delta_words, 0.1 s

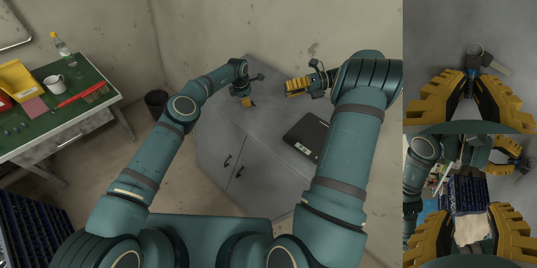R 327 477 523, -91 41 6, 40 83 39, 41. L 210 625 606, 37 93 1, 4 -1 -100, 10. Camera 642, 0 83 56, 100 0 0

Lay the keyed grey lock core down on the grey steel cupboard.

R right 0 close 1 L down 2 tipaway 0 close 1
